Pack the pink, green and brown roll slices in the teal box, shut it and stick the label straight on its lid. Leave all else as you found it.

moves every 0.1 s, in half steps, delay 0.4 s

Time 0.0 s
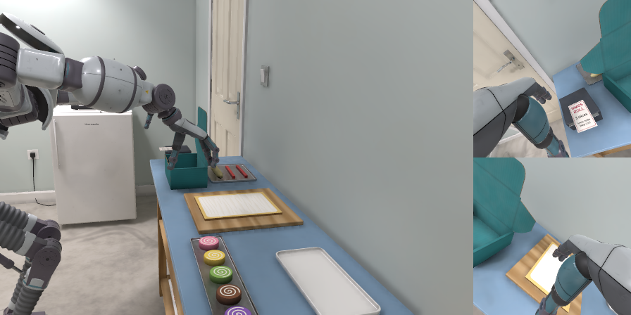C516 R462597567500600499591500541119t521486652i530630654m506630655e355514484 L408593715499600500409499459119t522514652i530370654m506370654e314569791

hold
B497498499
B490492497
B481484495
B472477492
B465472490
B462469489
B462469490
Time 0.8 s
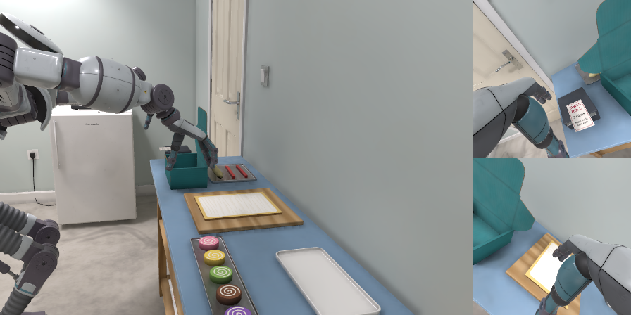C516 R461598564500600499591501541119t521486652i530630654m506630655e353514481 L408594713499600500408499460119t522514652i530370654m506370654e314569789

B464471490
B469475491
B477481493
B486489496
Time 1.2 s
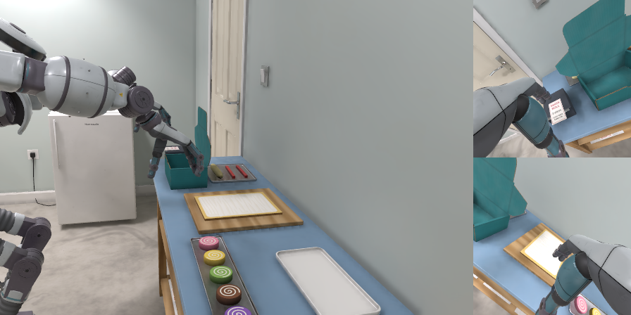C516 R450597540500600499593500538119t521486652i530630654m506630655e341514463 L401593690499600500407499463119t522514652i530370654m506370654e310569772

hold
hold
hold
hold
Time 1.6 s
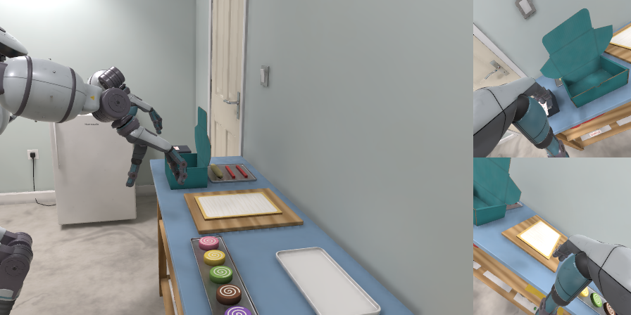C516 R440597520500600500593500536119t521486652i530630654m506630655e329514445 L395593672500600501406500465119t522514652i530370654m506370654e307569755

hold
hold
hold
hold
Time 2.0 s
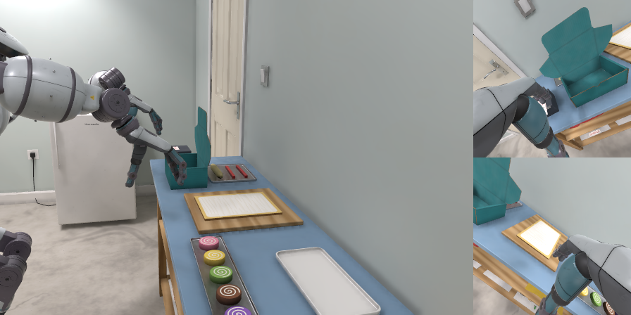C516 R441597522500600499593501536119t521486652i530630654m506630655e328514444 L395594673499600500406499465119t522514652i530370654m506370654e306569753

hold
Ri498500500m500488500
Ri495500500m500458491
Ri493500499m501433464
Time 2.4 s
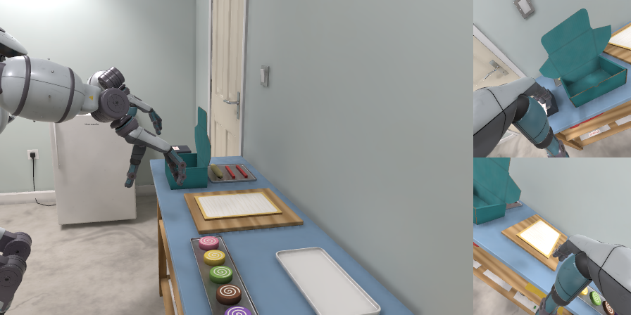C516 R440597521500600499593500536119t521486652i530630654m506630655e328514444 L395593672499600500406499465119t522514652i530370654m506370654e306569753

Ri494500499m503442446
Rm501469455
Rm500493476
Rm501498489
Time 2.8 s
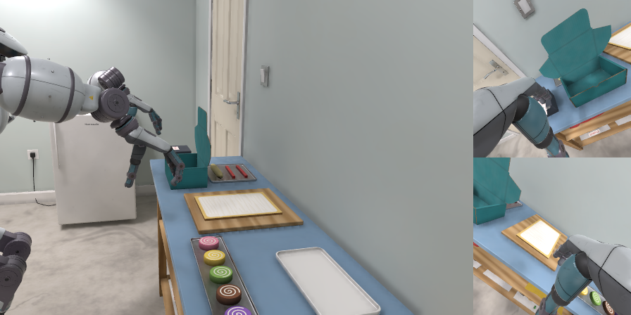C516 R440597521500600499593500536108t521486652i526629653m506600650e328514444 L395593672499600500406499465119t522514652i530370654m506370654e306569753

hold
hold
hold
hold
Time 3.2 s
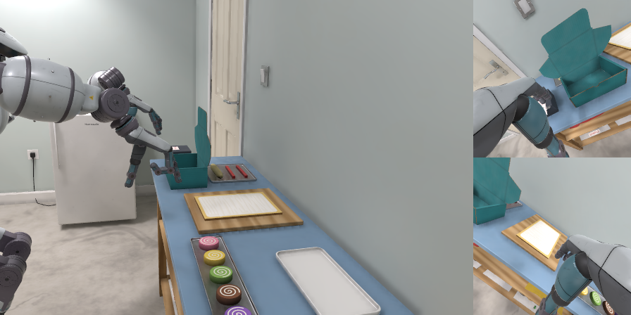C516 R440597521500600499593500536086t521486652i522629653m508556597e328514444 L395593672499600500406499465119t522514652i530370654m506370654e306569753

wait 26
R521504470500508500500t500501500i500492502 L516488504489510493500t500499500i500501500m500501500
R542510442500518500500t500505501i500488502 L533478509479520485500t500496501i500504501m500505500
R549512429500522500500t500508501i500486501 L538476513475522482500t500492501i500507501m500508500
R549512429500522500500t500510501i500488500 L538478513473522482500t500490501i500509501m500510500
R551512429500522500500t500510500i500490500 L538476513473524482500t500489500i500510500m500511500
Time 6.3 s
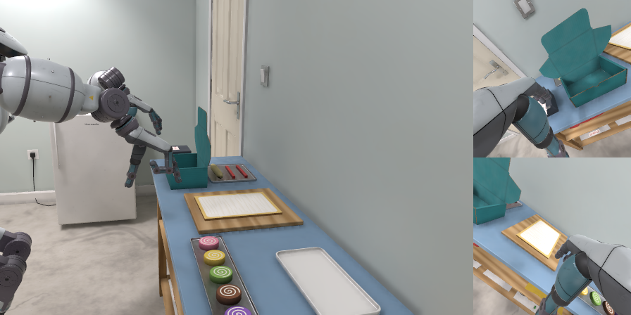C516 R440597521500600499593500536086t521486652i522629653m509554593e328514444 L395593672499600500406499465119t522514652i530370654m506370654e306569753

R551512429500522500500t500510500 L540476513473524482500t500490500i500510500m500511500
R551510429498522500500t500510500i500493500e516508504 L540478513473522484500t499490500i500510500m500511500
R549512429498522500500t500511500e518508504 L541478511473522484500t499490500i500510500m500511500e474520506
R549512429498520498500t500505500e520516502 L540478513473522482500t500489500i500511500m500511500
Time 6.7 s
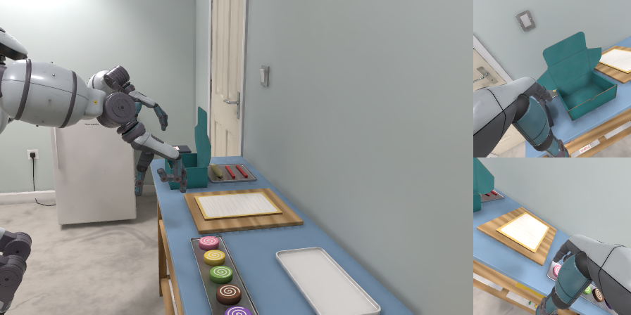C516 R450599507500600500598501522069t522494653i522613654m509554593e329516444 L403588673509598483402506479107t522506653i530378655m506378654e297573757

R549512429498520498500t500505500e520520502 L540478513473522482500t500497500i500501500m500501500
R549512429498522500500t500501500i500497500e524524503 L541478511473524482500t501486499i500508499m500504499
R551510429498522500500t500508500i500490500m500500498e527520506 L542478512473524482500t500499500i500502500m500502500
R551510429498522498500t500502500i499500500m499500500 L544480512471522481500t500498500i500504500m500504500
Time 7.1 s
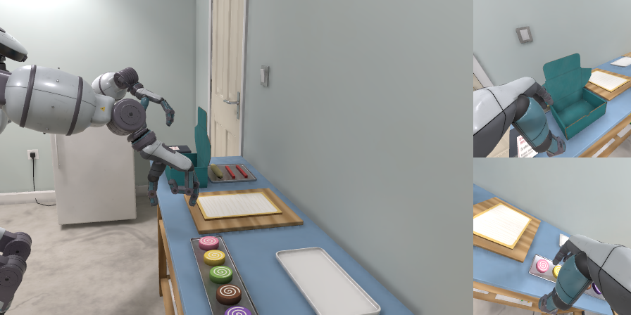C516 R460602492499600500600501506052t522507653i522604654m509554593e333519444 L412583674516592463401515495080t521493653i530392655m506392654e291578759

R548512431498522498500m500500501 L542480512471522481500t500491500i500507500m500504500
R548512431498522500500m500500501 L542480512473522484500t499500500i500501500m500501500
R551512429500522500500e540498523 L543480510473522484500t500502500
R551512429500520498500e543490528 L543482508473522484500
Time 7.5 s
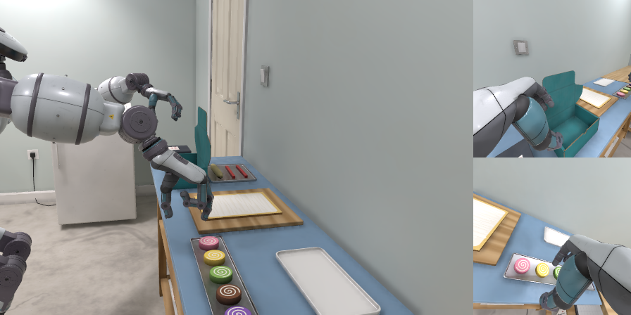C516 R471604476499600500600501490045t522512653i522600654m509554593e338525445 L421577676518581444404528508062t522482653i530400654m506398654e291584757

R551510429498520498500e544490530 L543482508473524482500
R549508429498522498500 L543480508473524482500
R549510429498522498500 L544482506475522484500
R551512429498522500500 L544482506475522484500
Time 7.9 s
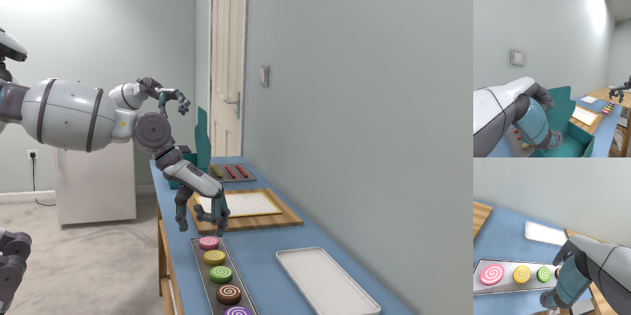C516 R481607461499600500597501474045t522513653i521603654m508554593e346527448 L430572677517566426411542517060t521481653i530402655m506400654e299594751

R548510433498520500500 L542482505477522485500
R532506460498512498500 L526490502484514490500
hold
hold
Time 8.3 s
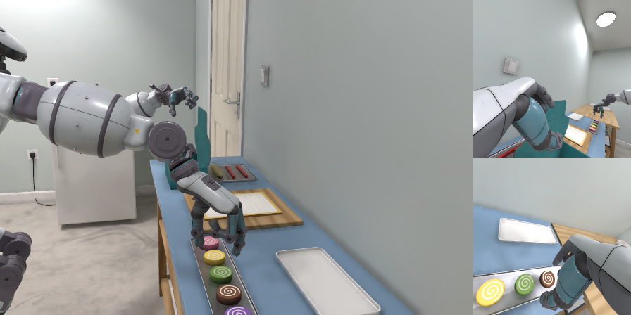C516 R492609446499600501591501459045t522513653i521603654m508554593e356526455 L439566679510548413421557522062t521484653i530401655m506400654e312604739

L496496501
hold
hold
R502504498 L504502499
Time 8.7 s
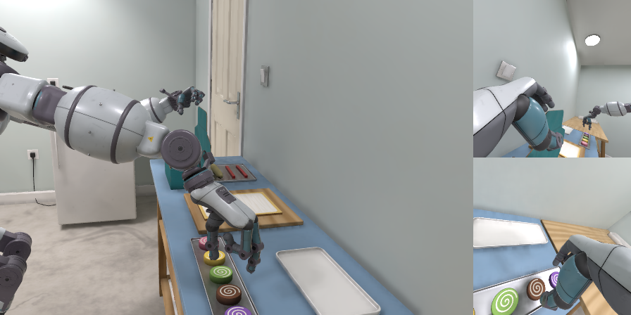C516 R499611437500600501587501451045t522513653i521603654m508554593e364528461 L445564679504537407428565523063t521484653i530401655m506400654e323607729

R500502498 L504502501
R500502500
hold
hold
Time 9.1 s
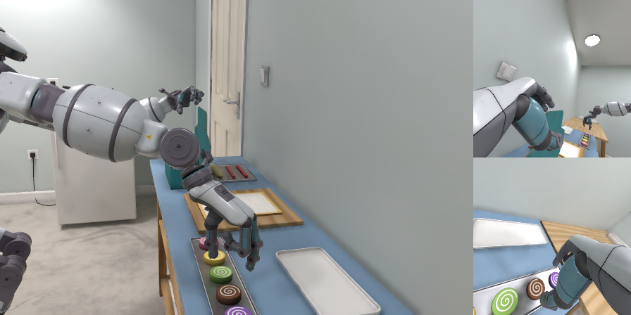C516 R499610437500600500587500451045t522513653i521603654m508554593e364527461 L444564679504537407428565523063t521484653i530401655m506400654e323607729

hold
R497540505
R496578509
R496584507
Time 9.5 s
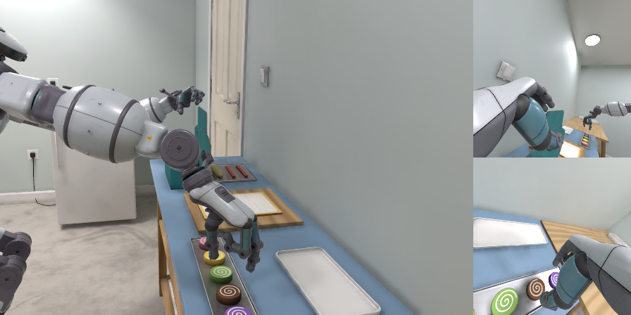C516 R499611437500600500587500451045t522513653i521603654m508554593e364528461 L445564679504537407428565523063t521484653i530401655m506400654e323607729

R499562504
R498544502
R498532502
R500518502
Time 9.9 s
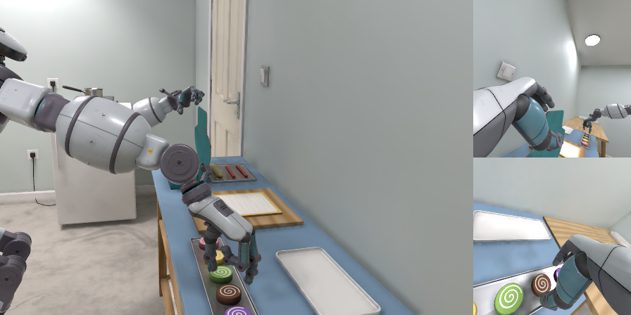C516 R498621438500600500587500451045t522513653i521603654m508554593e366530461 L445564679505537407428565523063t521484653i530401655m506400654e323607729

hold
hold
hold
hold
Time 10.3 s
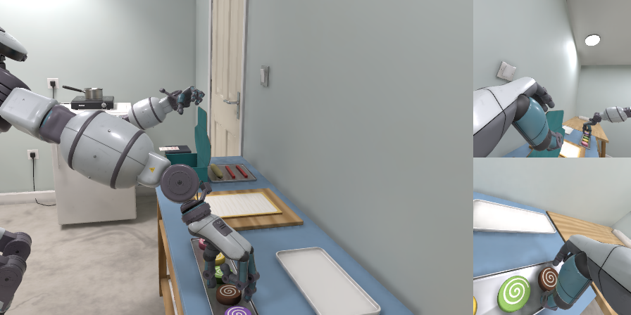C516 R498630438500600500587500451045t522513653i521603654m508554593e368534462 L445564679504537407428565523063t521484653i530401655m506400654e323607729

hold
R498500500
R496498499
hold
R500498500
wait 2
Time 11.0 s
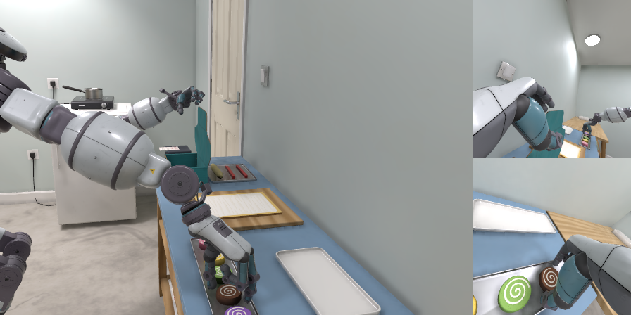C516 R498630439500600500587500451045t522513653i521603654m508554593e368534462 L445564679504537407428565523063t521484653i530401655m506400654e323607729

Rt499504500i500497500
Rt499506500i500494500
Rt500506500
Rt500505500i500495500
Rt500504500i500496500
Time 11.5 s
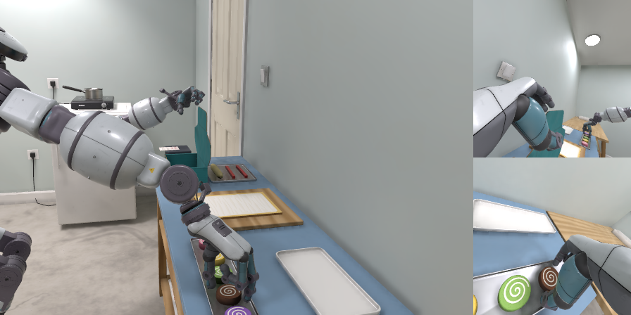C516 R498630438500600500587500451045t522513653i521603654m508554593e367534462 L445564679504537407428565523063t521484653i530401655m506400654e323607729

Rt500503500
Ri500497500m500500499
Rt501505499i501494499m500500496
Rt501508499i501491499
Rm500500496
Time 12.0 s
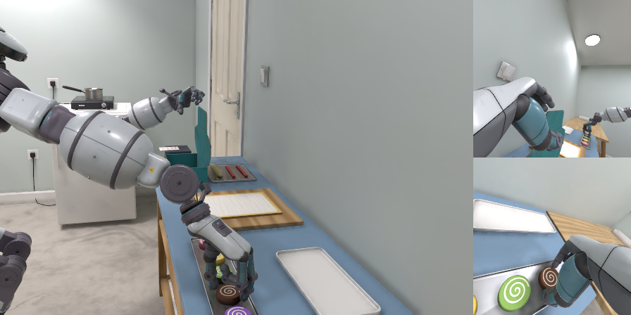C516 R498630438500600500587500451035t521520653i521596654m508554593e367534462 L445564679504537407428565523063t521484653i530401655m506400654e323607729

R500492500t500509499i501491499m500500496
R499474504m500500496
R497452512i501493499m500500496
R492428525t501506500i501495500m500500496e480458496
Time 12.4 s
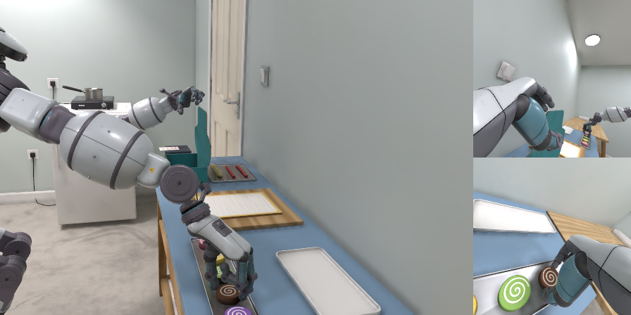C516 R498630438500600500587500451032t522522653i522593654m509554590e367534462 L445564679504537407428565523063t521484653i530401655m506400654e323607729

R486422544500496502500t500504500i500497500m500500496e475452494
R480438569500490502500t500502500i500498500m500501498
R474466588500486500500t500501500m500500501
R471484602500484500500i500499500m500500503
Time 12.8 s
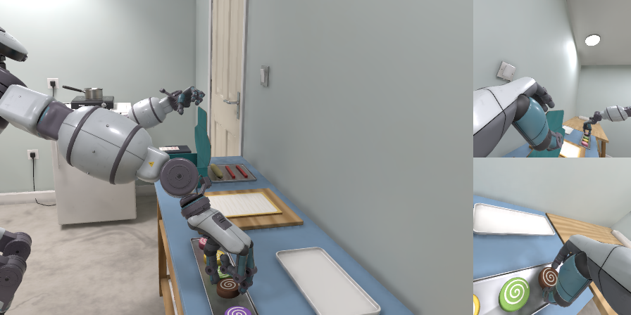C516 R497625439500600500587500451030t521523653i522592654m509554585e366531461 L445564679504537407428565523063t521484653i530401655m506400654e323607729

R470492608500482502500t501500500m500500504 L500500498
R469492610502480502500i499500500m500500504
R467492609502480502500m500500504e489476502
R467492609502480500500e491474504
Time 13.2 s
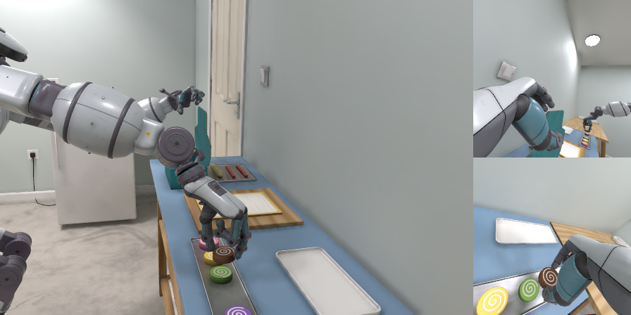C516 R493612453501600500590499456030t521523653i522592654m509555582e359522459 L445564679504537407428565523063t521484653i530401655m506400654e323607729

R469492610502480500500t499501500i500498500m500500503e496476507
R470494608502480502500
R470494608502480502500
R468494608502480500500i500499500m500500501
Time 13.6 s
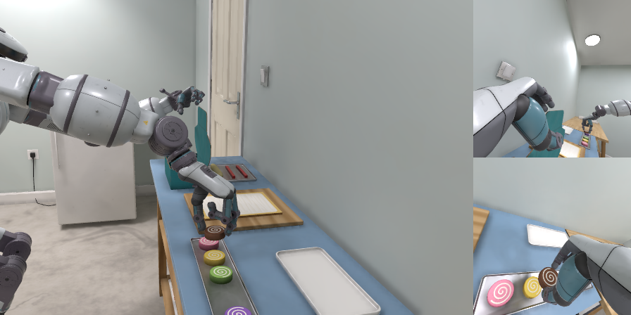C516 R487610476500600499595500469031t522523653i522592655m509555587e355517458 L445564679504537407428565523063t521484653i530401655m506400654e323607729

R469492610502482500500
R469490610502482500500m500500501e514472528
R470492608500480500500t501501500e516470530
R468492608502480500500e518474531
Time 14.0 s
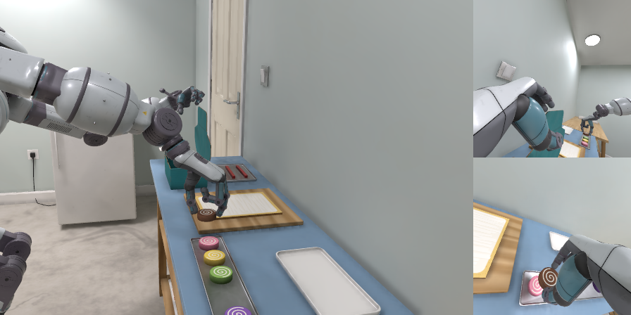C516 R480609500500600499599500484031t521522653i522592655m509554590e355512460 L445564679504537407428565523063t521484653i530401655m506400654e323607729

R468492608502480502500e519476533
R470492608502480502500e523478536
R470492608502482500500e522478538
R470492608502482500500e523476542
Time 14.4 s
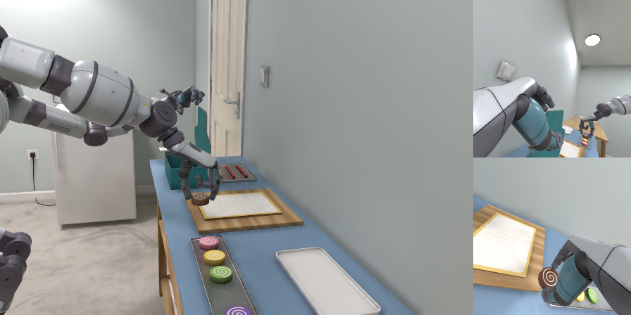C516 R473607523501600499600499498031t521522653i522592655m509554590e358506466 L445564679504537407428565523063t521484653i530401655m506400654e323607729

R468492606500480500500e525476545
R468492608500480500500e526476549
R470492608502482500500e527480551
R470494608502482500500e527480555
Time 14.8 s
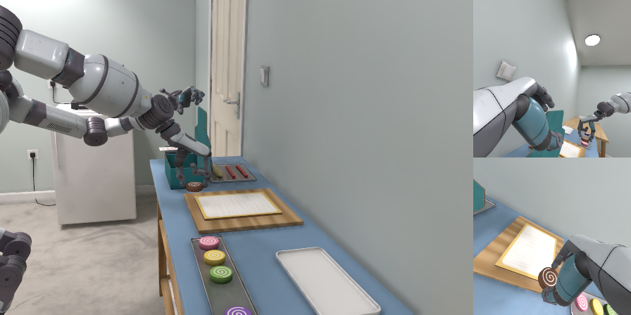C516 R467605547500600499599500512031t522522653i522592655m509554591e363501474 L445564679504537407428565523063t521484653i530401655m506400654e323607729

R470492608502480500500t499501500e528492547
R470494608502480500500e535514535
R472496606502482500500e541534526
R474498607502482500500t500502500e542536530
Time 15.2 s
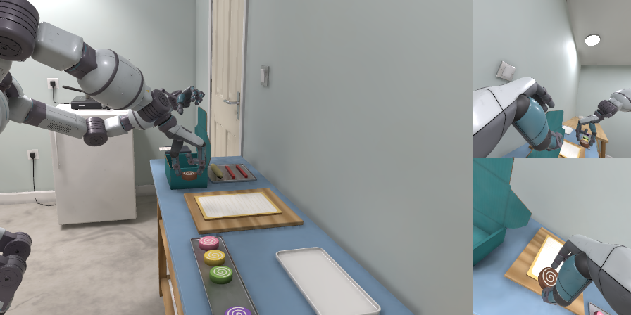C516 R460604570500600499597500526031t522522653i522592655m509554591e369495485 L445564679504537407428565523063t521484653i530401655m506400654e323607729

R474500607500482500500e545536539
R475500609500482500500e546540541
R477500610502482500500e547544545
R478502608502482500500e549552548
